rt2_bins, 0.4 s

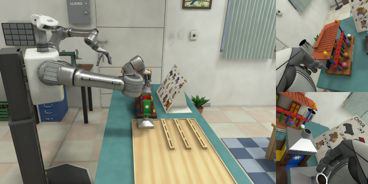R 704 -37 163, 6 3 -100, 88 48 6, 35, tips 14 25 134, 26 76 136, 7 77 136, -11 43 71. L 512 333 265, 0 0 -100, -97 -26 0, 104, tips 9 10 133, 25 -112 135, 6 -113 135, -11 -113 131. Base. Camera 37 -1272 649, 42 84 -36, 90 -44 1

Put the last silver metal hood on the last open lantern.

0 112 95 149 127 128 130 168 128 128 128 128 128 128 128 128 128 128 128 129 128 128 128 128 128 128 0 128 128 128 128 128 128 128 128 128 128 128 128 128 128 128
